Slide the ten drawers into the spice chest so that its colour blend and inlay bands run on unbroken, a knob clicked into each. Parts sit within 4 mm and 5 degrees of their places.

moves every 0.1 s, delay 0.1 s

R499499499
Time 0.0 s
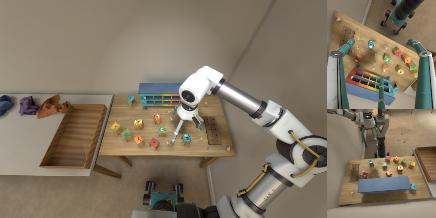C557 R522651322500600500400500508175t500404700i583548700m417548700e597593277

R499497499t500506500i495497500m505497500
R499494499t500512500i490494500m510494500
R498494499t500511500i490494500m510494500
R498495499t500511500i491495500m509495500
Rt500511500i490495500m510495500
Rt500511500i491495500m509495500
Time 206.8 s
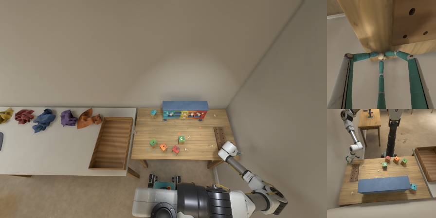C556 R659805327553584504552464577029t500480699i518511699m482510699e632699245

Rt500497501
hold
Rt500497502
Rt500503501i496498500m504498500
Rt500509501i491495501m509495501
Rt500510500i490495500m510495500
Rt500503499i496498498m504498498
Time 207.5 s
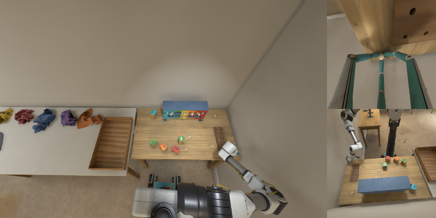C556 R660805327553585504552464577017t500487700i513508700m486508700e632699245

Rt500505497i493495496m509495495
Rt500506497i491494496m510494495
Rt500503499i495496498m506496498
hold
hold
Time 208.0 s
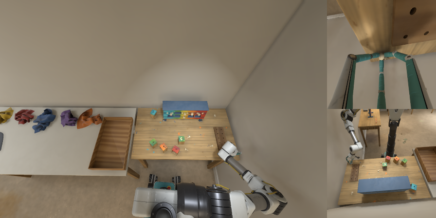C556 R659805327553585504552464577016t500487699i513508699m487508699e631699245

R497496499
R494493498
R488485498501501501500
R481478499501502503500
R469471500502504507500
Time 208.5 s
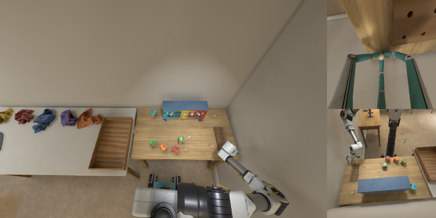C556 R657802326553585504553464577016t500486699i513507699m487507699e632698244

R457466501503506512500
R445462501505509518500
R436461502505511523500
R430463502505513526500t500506498i493496497m506495497
R427465503504514527500i492496497m507494497e509474501
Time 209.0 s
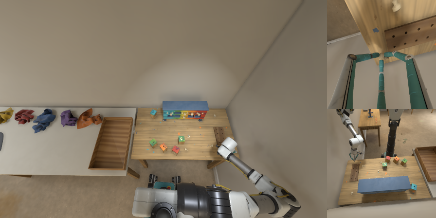C556 R635789327533594505568473568016t500486699i513507699m487507699e636689242

R426467503502515528500t500507498m508494497
R426470503501515528500i493495497
R426474504499515529500m509495497
R427478503498515529500
R427482504497515529500
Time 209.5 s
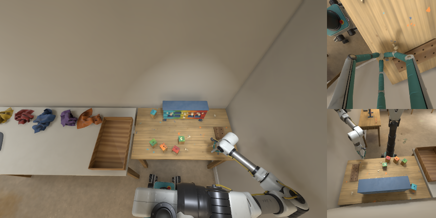C556 R601776329494600504587503550015t500487699i512507698m487507699e638681243

R427485503496515528500
R427489504495515528500t500506498i494496498m506496498
R427493503494514528500t500504499i496497499m505497499
R427497504493513528500
R427501504491513527500m506496498
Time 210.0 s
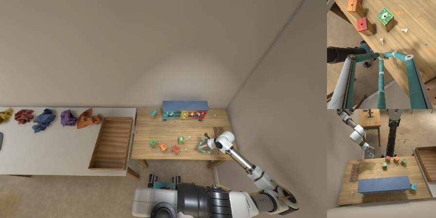C556 R567771331455589504586543528016t500487699i513507699m487507699e636689244

R426504504490512527500m505496498
R427506503489511527500
R433510503490509525500
R441513502491508521500
R455515501493506516500
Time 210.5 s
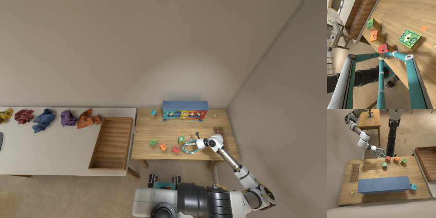C556 R535772333424565502565575506016t500486699i513507699m487507699e626709247

R469516500495504511500
R484513500
R493510499
hold
R499502499
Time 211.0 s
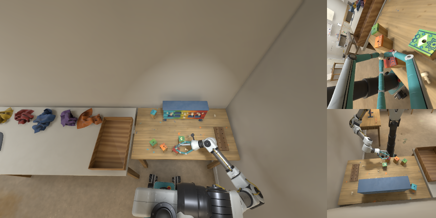C556 R525778333417555502555583499016t500486699i513507699m487507699e618719248

hold
hold
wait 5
R498499499499501499500
R497500498496503497500
R496501498495503497500
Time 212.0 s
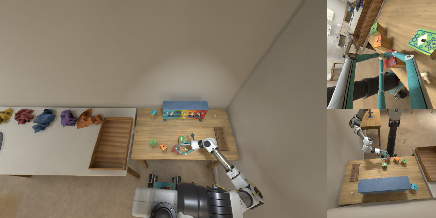C556 R525778333417556502556583498016t500486699i513507699m487507699e618719247

R496503499t500505498i496496498
R496503499
R496503499
R496502499
R496501499
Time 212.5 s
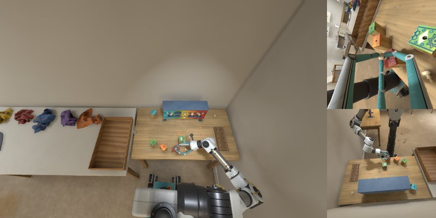C556 R524780333418558502558582494016t500487699i513507699m487507699e617719248

R497502499500500502500
R501503499500500508500
R504504499500500514500
R506505499500500518500
R505505500501500516500t500506498i495497499m506497498
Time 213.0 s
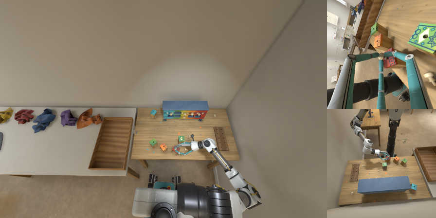C556 R524781333413549502549587493016t500486699i513506698m487507699e616721247

R503504500501500510500i496497499m505497498
Rt500505499
R499501499
R499500499
hold
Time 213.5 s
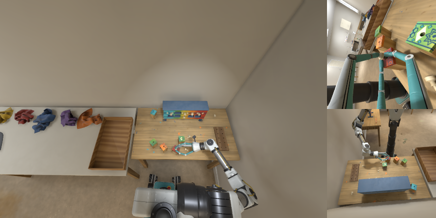C556 R525782333408538502538592494016t500486699i513507699m487507699e613724247

hold
Rt500503499i498499499m502498499
Rt500501500i500501500m500500501
Rt500499500i501501500m499501500
Rt500498500i502501500m499501500
Rt500498500i502501500m498501500
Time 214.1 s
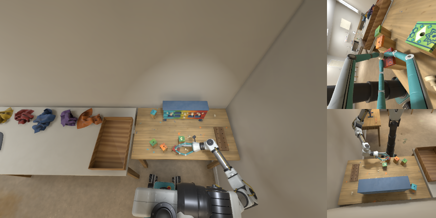C556 R525782333408539502538592494019t500485699i514508699m486508699e613724247

Rt500497500i503501500m497501500
Rt500493500i505503500m494503500
Rm495503500
hold
Ri502503501m499501500
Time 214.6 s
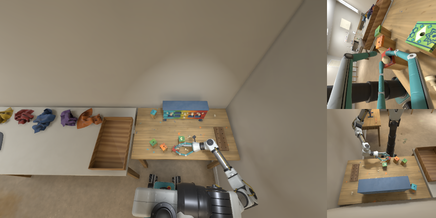C556 R525782333408539502538592494032t500477699i519510699m480511699e613724247

Rt500499500i502503501
hold
R499498499i502504501
R499497499
R500496499i502504501
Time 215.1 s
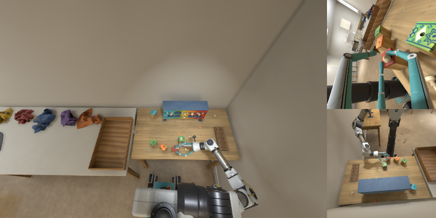C556 R525781333408539502538592494034t500476699i520511699m480511699e613724247

R501496499
R505496499501500499500
R508495499503499498500
R509492499509496494500i500499500
R507489499517491487500i499498499
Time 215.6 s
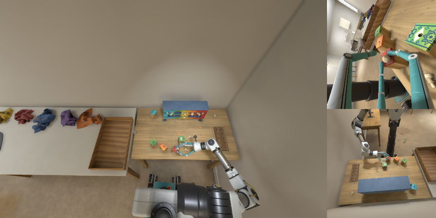C556 R527780333408540502540592496036t500476699i522514700m480511699e614723246

R503486499526485480500
R497483500534477473500i499499500
R492482500537470469500
R488483500538464467500
R487485500535460466500
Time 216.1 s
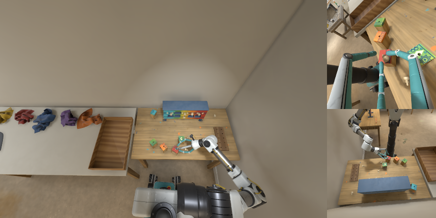C556 R528776333427568500560564547035t500476699i521512700m480511699e620716249

R486488500532456466500
R486490501527453465500
R486493501522450465500
R486495502516451467500
R487497501510455471500
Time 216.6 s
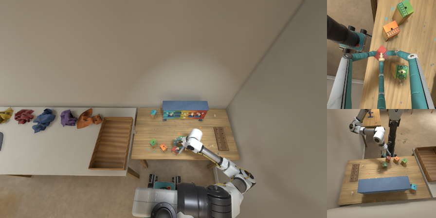C556 R526774333470596500525508597035t500476699i521512700m480512699e614718268

R490498500505464476500
R493499499502474483500
R496499499501484489500e491493522
hold
hold
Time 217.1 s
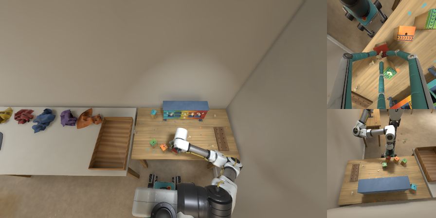C556 R525774333499600500481500598035t500476699i521512700m480512699e603719287

hold
hold
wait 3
R499498500499496501500i498499500m501499500
R500497501499491502500t500505499i493496498m507496498
R503495504497483504500t500501500i499499500m502499500
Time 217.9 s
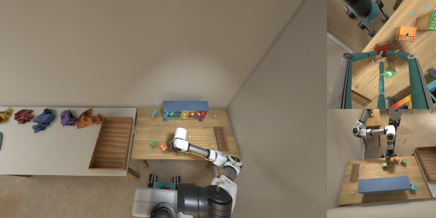C556 R525774333499600499478501598033t500476699i519511700m480511699e603718289

R505494505496474506500t500502500i497498500m502499500
R507492508496463510500t500500501i502501501m498502501
R509491510496455513500
R510489511497451516500
R510489512498449517500
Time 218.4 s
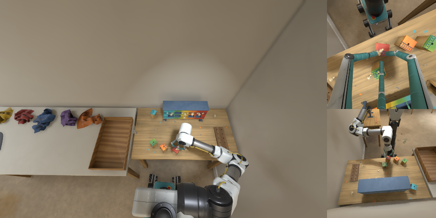C556 R528772336489599491435500576029t500479700i518510700m482511699e609711290

R510489512500448519500
R510490511501449520500
R509492510503452521500
R506496508504457520500
R503500505504466517500
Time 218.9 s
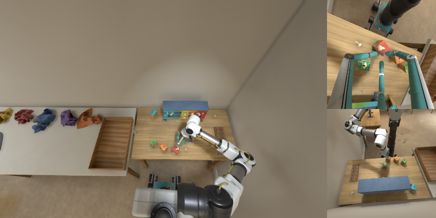C556 R531768340473593477404475513029t500479700i518510700m482511699e614703291

R501503502503475513500
R499505500502485508500
R497506498
R497504498501497501500
R498502498
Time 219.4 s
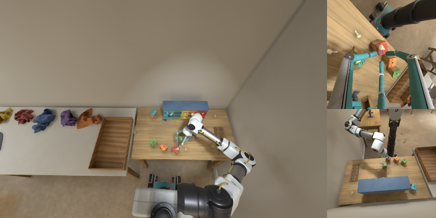C556 R531769340466590471409461485029t500479700i518510700m482511699e614702291

hold
hold
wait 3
R498500497501501497500
R496501495502501494500
R493504492503502488500
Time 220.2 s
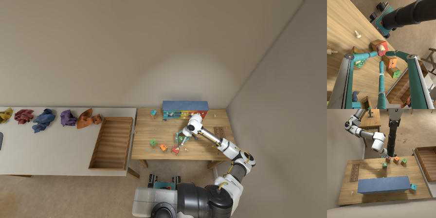C557 R531770340468590472409463484029t500479700i518510700m482511699e614703291

R491506490504502483500
R490508488504503480500
R490509488505503479500
R492512488504502483500
R494515490503501488500
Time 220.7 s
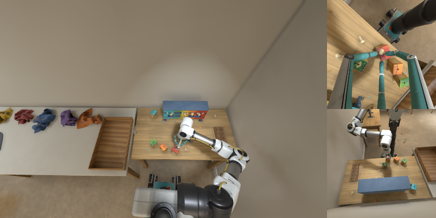C556 R529774336491597478402488486029t500479700i518510700m482511699e609705296

R497517492
R498517494
R499514495
R499510497
hold
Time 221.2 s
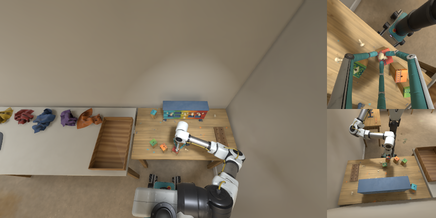C556 R529781333498598479401495486029t500479700i518510700m482511699e605709296

hold
R499500499
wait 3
Rt500503500i497499500m502499500
Rt500509500i493496500m507496500
Rt500511500i490494500m510494500
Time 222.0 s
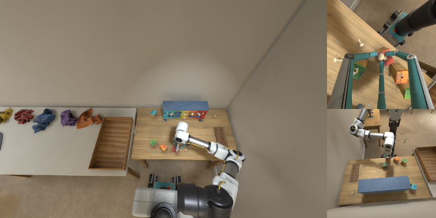C556 R529782333498598479401495486028t500480700i517510700m482511699e605709296

Rt500504499i495497499m505497499
Rt500507497i491494496m508495496
Rt500508496m507494496
hold
Ri494495497
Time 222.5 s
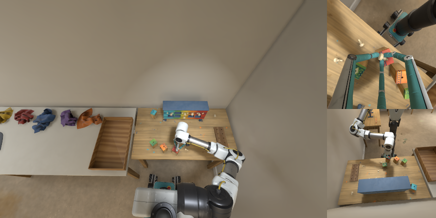C556 R529782333498598479401495486014t500486699i510507699m489507699e605709296

Ri494494497
hold
hold
R498496500
R498492500500501500500t500507498m505493498
R498484501500503500500
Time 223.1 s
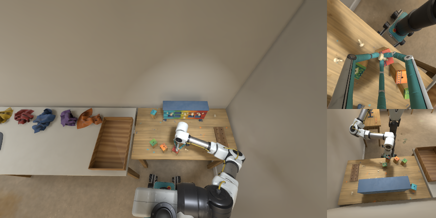C556 R529782333498598479401495486014t500486699i510507699m489507699e605709296

R497477500499506500500i495493498
R494468497497515500500
R490461492495525501500
R485457487491538502500
R482457482487547501500
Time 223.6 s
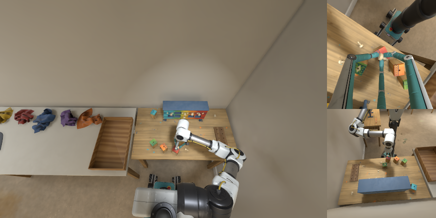C557 R527772333494597478400495502014t500485699i510506699m489507699e606707297

R479461482483553500500
R477466483480555499500e508498493
R477474488476555498500i496493497m504494497
R478482492474555497500
R478493499471554496500
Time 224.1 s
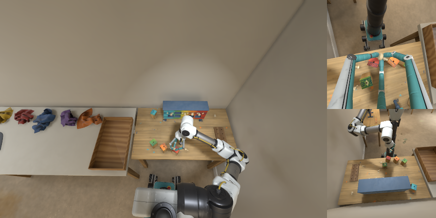C556 R517756326473590467429504571013t500485699i510506699m489506698e608706295

R478502504468552495500
R479512511466550494500
R479521517464548493500i497494498m503494499
R480530522461546491500
R480537524460543491500
